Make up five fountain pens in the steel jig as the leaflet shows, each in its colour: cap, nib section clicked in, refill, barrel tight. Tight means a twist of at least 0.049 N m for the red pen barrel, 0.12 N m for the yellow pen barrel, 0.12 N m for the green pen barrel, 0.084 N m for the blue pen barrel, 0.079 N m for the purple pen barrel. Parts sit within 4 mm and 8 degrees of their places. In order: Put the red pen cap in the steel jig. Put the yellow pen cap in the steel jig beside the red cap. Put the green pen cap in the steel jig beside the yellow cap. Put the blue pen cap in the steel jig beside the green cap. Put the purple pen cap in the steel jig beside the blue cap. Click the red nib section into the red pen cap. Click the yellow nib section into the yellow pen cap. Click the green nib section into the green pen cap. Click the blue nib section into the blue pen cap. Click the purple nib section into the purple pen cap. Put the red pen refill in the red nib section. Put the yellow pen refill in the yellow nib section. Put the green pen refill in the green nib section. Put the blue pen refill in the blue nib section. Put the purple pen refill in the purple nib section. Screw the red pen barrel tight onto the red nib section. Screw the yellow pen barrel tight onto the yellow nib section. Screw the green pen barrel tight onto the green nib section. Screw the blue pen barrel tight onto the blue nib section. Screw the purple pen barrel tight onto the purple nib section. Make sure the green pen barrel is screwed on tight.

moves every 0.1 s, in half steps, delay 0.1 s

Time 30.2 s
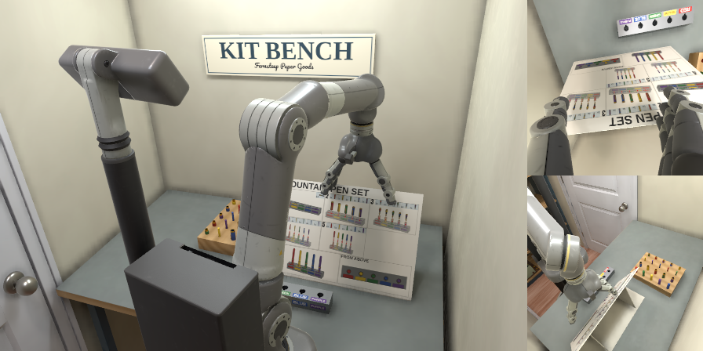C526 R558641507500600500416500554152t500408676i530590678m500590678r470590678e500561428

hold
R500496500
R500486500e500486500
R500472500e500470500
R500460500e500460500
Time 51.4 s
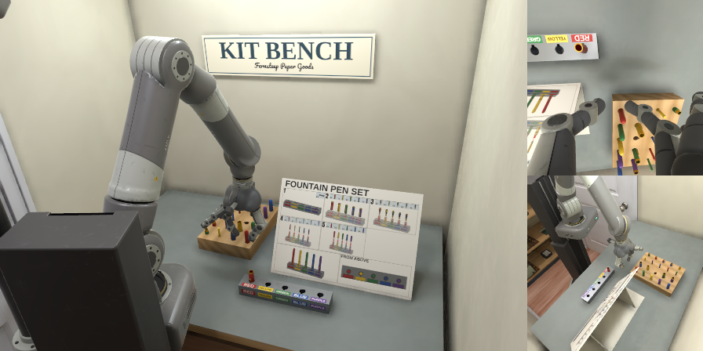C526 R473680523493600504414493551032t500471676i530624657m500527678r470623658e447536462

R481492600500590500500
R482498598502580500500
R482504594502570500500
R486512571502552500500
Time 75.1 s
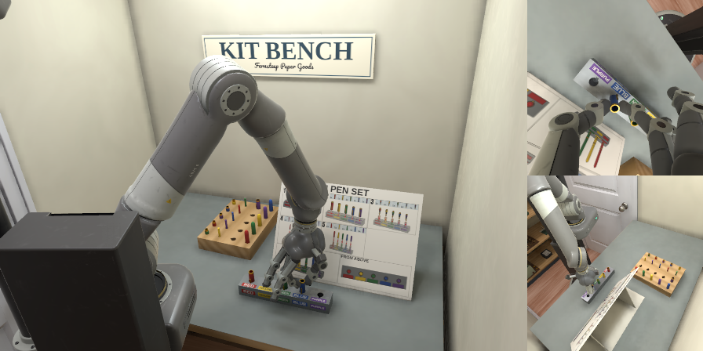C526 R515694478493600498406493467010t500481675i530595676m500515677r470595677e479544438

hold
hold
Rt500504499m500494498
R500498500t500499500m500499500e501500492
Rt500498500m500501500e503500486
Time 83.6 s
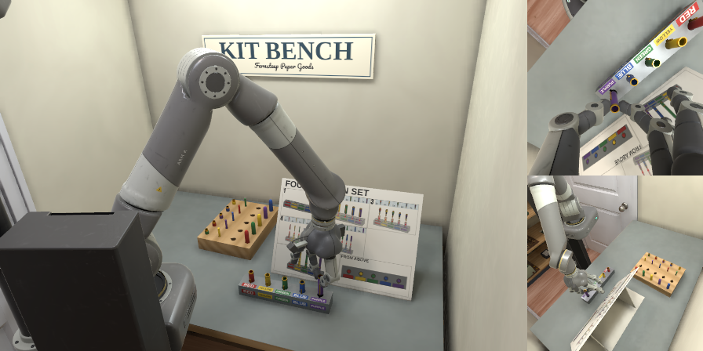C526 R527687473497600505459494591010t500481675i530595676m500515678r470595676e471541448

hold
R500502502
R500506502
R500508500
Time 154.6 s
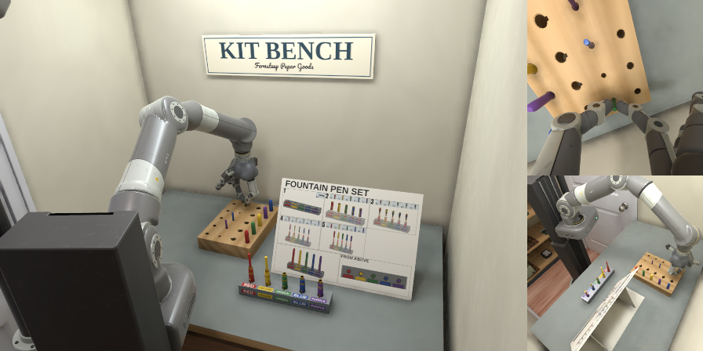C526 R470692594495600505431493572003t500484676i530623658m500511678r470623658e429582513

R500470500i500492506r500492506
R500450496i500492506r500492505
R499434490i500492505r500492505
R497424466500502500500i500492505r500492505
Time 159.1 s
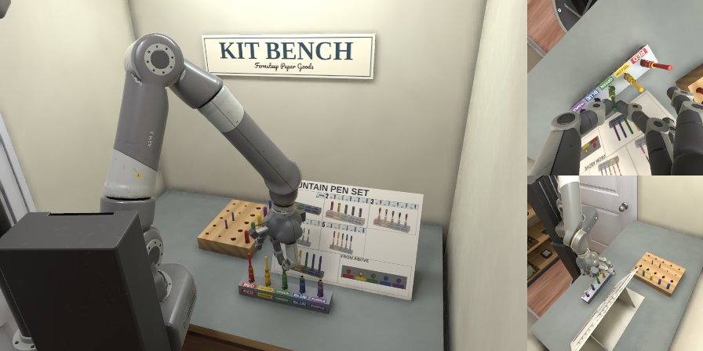C526 R502679482496600508455491589002t500485675i530595676m500510677r470598675e442535464

R500498500t500504499m500494498
R500496500t500499500m500499500
Rt500498500m500501500
R500496500t500497500m500503500
R500484500t500497500m500504500
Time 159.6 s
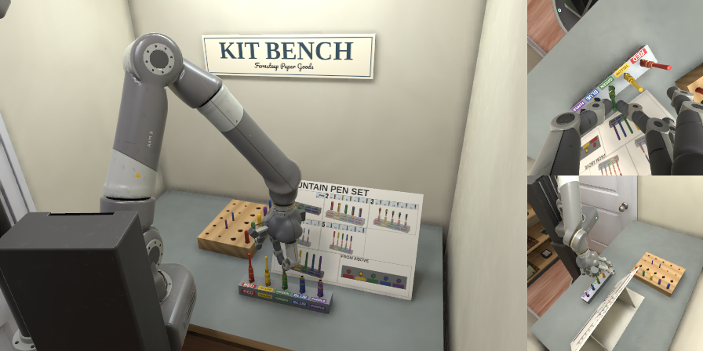C526 R502679482496600508455491589004t500483675i530595676m500511678r470598675e442535463

R500470500t500492500i500509496m500510500r500507496
R497458506t500494500i500517491m500509500r500515491
R490456519i500517490m500507500r500515490
R478470548i500516489r500513491
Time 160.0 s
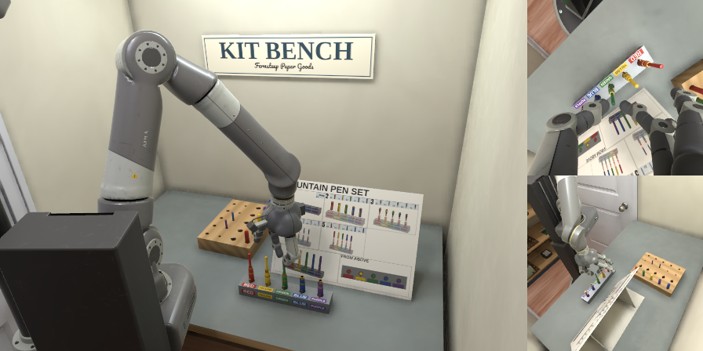C526 R502673483496600508455491589019t500477675i530603672m500519678r470605672e439532459

R465490577t500499500i500514490r500512491
R452506598i500511492r500510492
R446514613498502500500i500506495e471518555
R444518615r500503497e467524563
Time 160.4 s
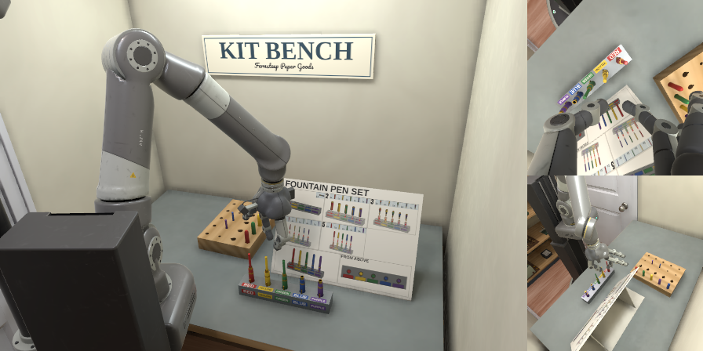C526 R495669498496600508455491589023t500476675i530623659m500522678r470621660e433532461

R442522617i500502498e469528561
R444522615e471532559
R446520615502500500500
R446520615
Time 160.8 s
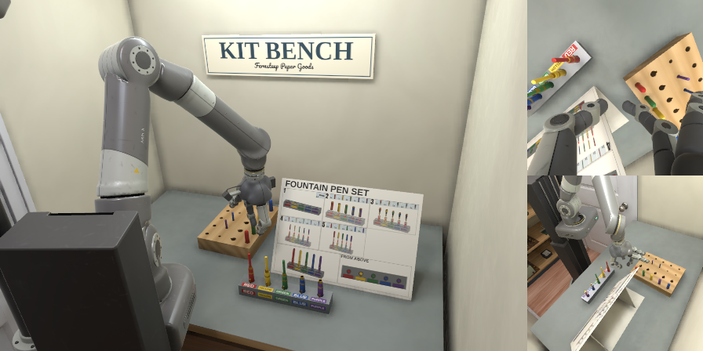C526 R482674524496600506456493590024t500475675i530622659m500523678r470624657e426539475

R444520615502502500500
R446520615
R446520613e467552557
R453522602500500500500e470552553
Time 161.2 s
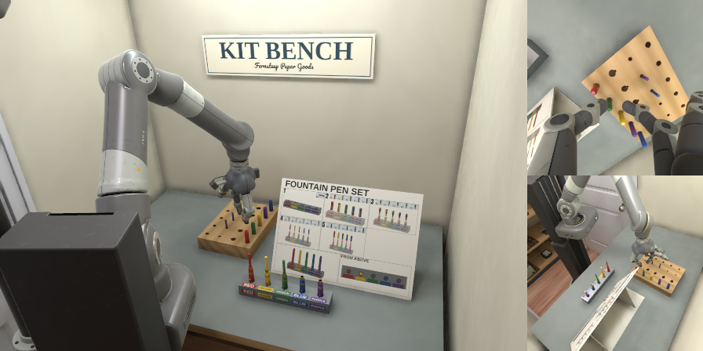C526 R470678550497600506457493590024t500475675i530622659m500523678r470624657e420548488

R459522588e480546544
R473518561
R485514533
R495506514
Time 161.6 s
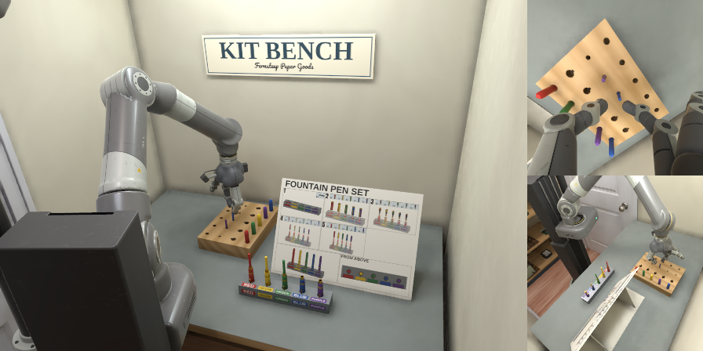C526 R461683568497600505457494590024t500475675i530622659m500523678r470624657e414559498

hold
R502500500
hold
R502502500t500503500i500502498m500496500
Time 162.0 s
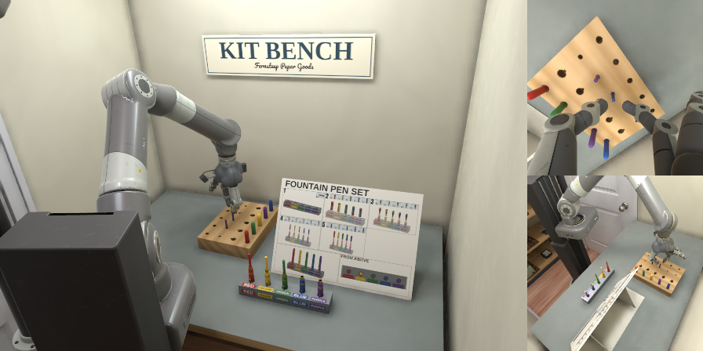C526 R460684571497600506457493590024t500475675i530622659m500523678r470624657e414560499

R502512500
R502524500t500504500m500496500
R500532500t500503501m500495500
R498532500t500503501
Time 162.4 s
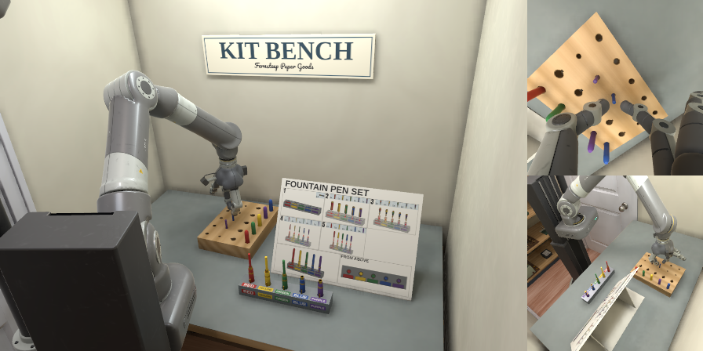C526 R460688571497600506457493590016t500479675i530622660m500519678r470624657e415561500

R500524498t500504500m500495500
R502514498t500505500m500495500
Rt500505500m500495500
Rt500505500m500495500
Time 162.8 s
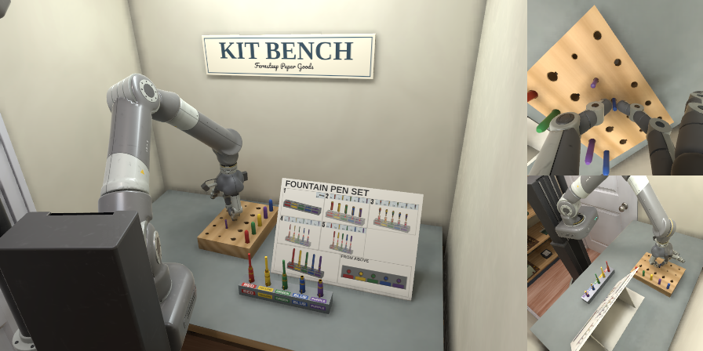C526 R460692570497600506457493590006t500483676i530622660m500513678r470624657e416564502

Rt500501500m500499500
R500500500t500503498i500502498m500495497r500499501
Rt500506497i500499501m500490495r500493506
R500498500t500508496i500494504m500487494
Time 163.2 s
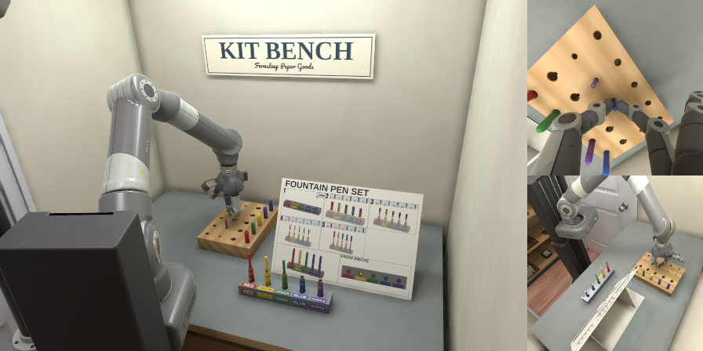C526 R460692570497600506457493590003t500485676i530621660m500511678r470624658e416564502

R500484500i500492506r500492506
R500466500i500492506r500492506
R500442496i500492505r500492506
R501422490i500492505r500492505e487462465
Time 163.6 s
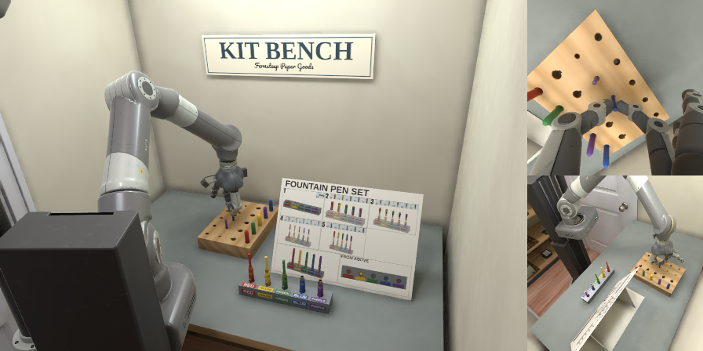C526 R460687570497600506457493590002t500486675i530612667m500511677r470614666e415562501

R505406463i500492505r500492505
R508404433i500492505r500492505
R519426400i500493504r500492505
R528456377r500492504
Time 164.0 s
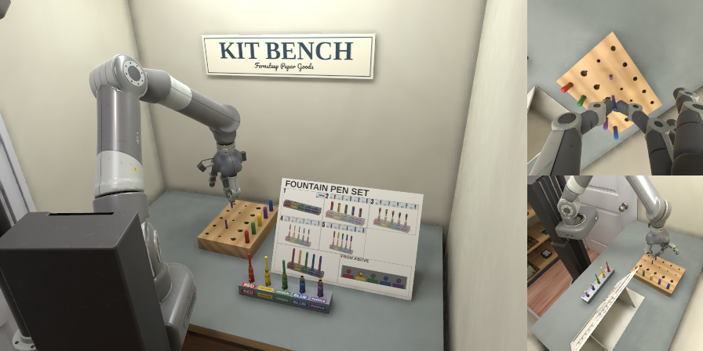C526 R461667560497600507457492590002t500486675i530602673m500511677r470604672e414549489

R535478371e515442418
R543488368i500498501e518452424
R551494371i500498501r500497501
R561496374
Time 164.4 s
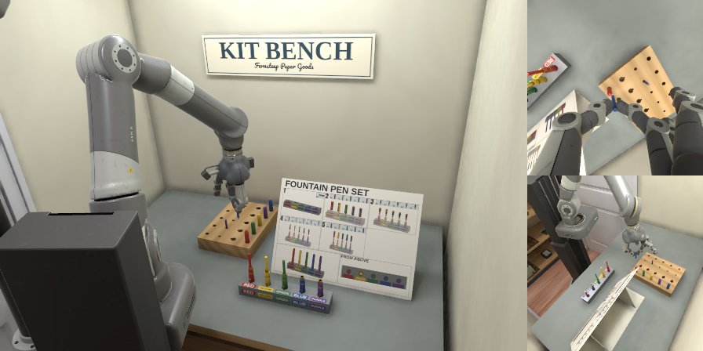C526 R470662531497600507457492590002t500486675i530599675m500511677r470597675e418536470

R570494378
R576494383
R583494388
R591494394
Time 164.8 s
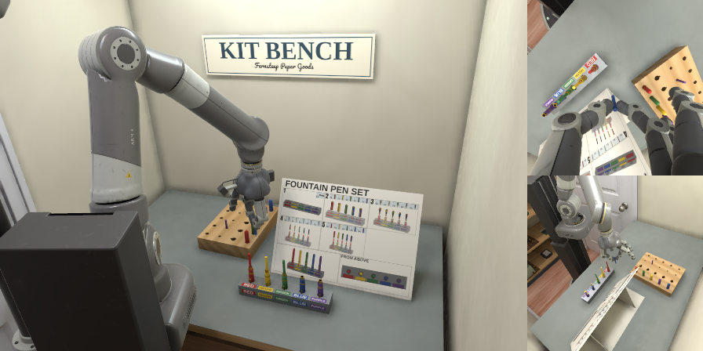C526 R485661505497600507457492590002t500486675i530598675m500511677r470595676e426530456

R598498399e533504505
R600508407e538514527
R590530426e550524546
R573550443e557530553
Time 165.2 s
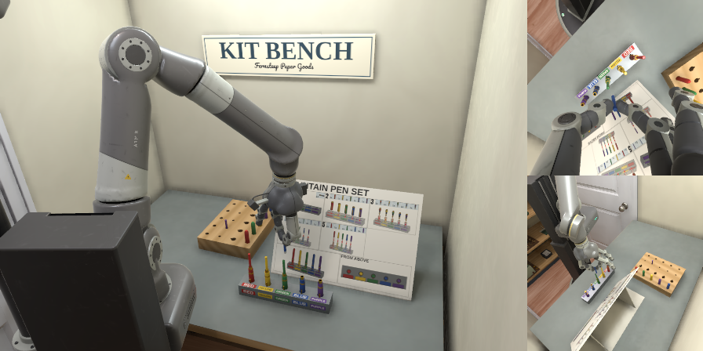C526 R506662484496600507457492590002t500486675i530598675m500511677r470595676e434530455

R545550466e546526542
R519538486
R502520498
hold
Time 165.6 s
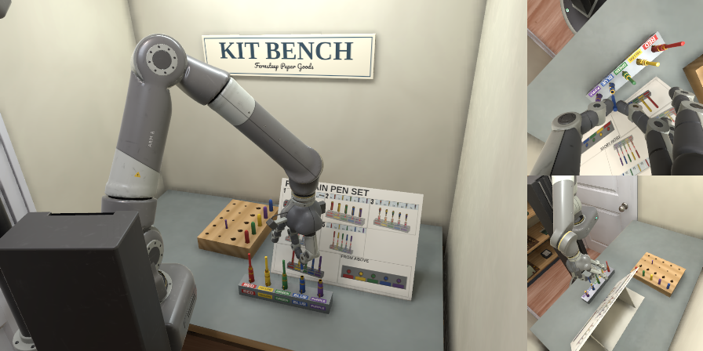C526 R515671478496600506457493590002t500486675i530598675m500511677r470595676e444536464

hold
hold
R500508498504500500500
R500514498506500501500
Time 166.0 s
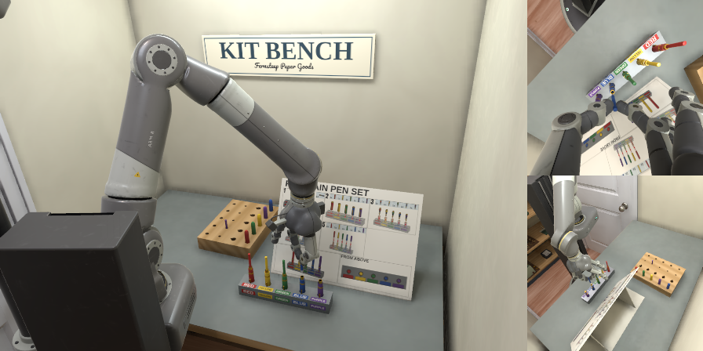C526 R514672478497600507457493590002t500486675i530598675m500511677r470595676e444536465

R502514498
R502510500
R498506500
hold
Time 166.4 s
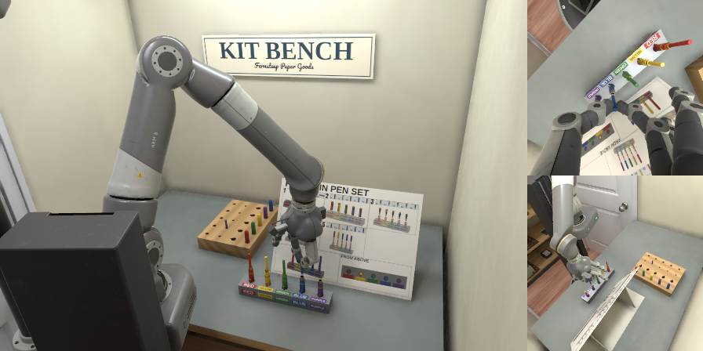C526 R515675478496600509458490590002t500486675i530598675m500511677r470595676e447537465

R500498500500500502500
hold
hold
R500502500
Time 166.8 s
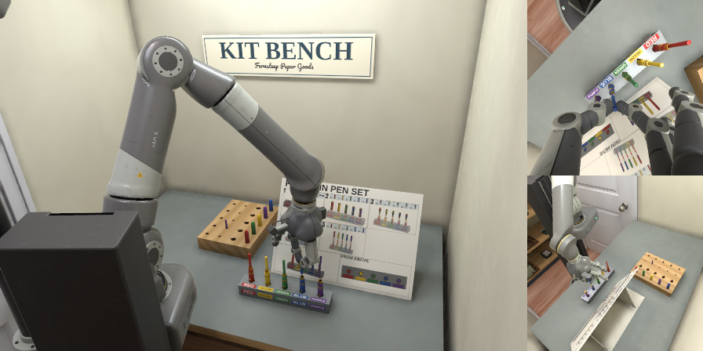C526 R514675478495599509458490590002t500486675i530598675m500511677r470595676e447537465

R500504500
R500508500
R500510498
R500510498
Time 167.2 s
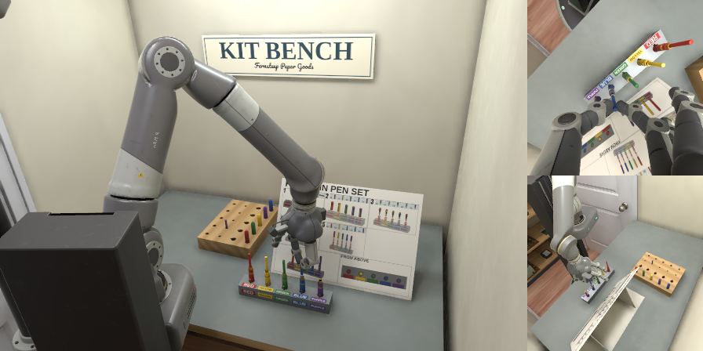C526 R514676478495599509458490590002t500486675i530598675m500511677r470595676e448537466

R500512500
R500514500
R500512500
R500506500
